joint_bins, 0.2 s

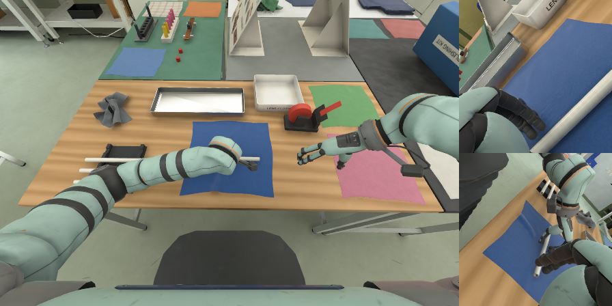R joints 21 84 -16 132 124 -71 -16, 339 -238 952, 0 0 -100, 17 98 0, 81, tips 13 -10 103, 18 89 104, 3 90 105. L joints 50 22 -60 114 56 -125 120, 422 3 838, 0 1 -100, -100 1 0, 27, tips 13 -20 105, 18 -60 106, 3 -60 105. Torso joints 240. Base. Head 0 52. Camera 133 -2 1349, 51 0 -86, 0 -100 0

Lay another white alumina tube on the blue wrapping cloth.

128 128 128 128 128 128 128 255 128 128 128 128 128 128 128 128 128 132 129 139 139 150 105 137 95 128 124 128 128 129 129 128 129 128 128 128 128 128 128 128
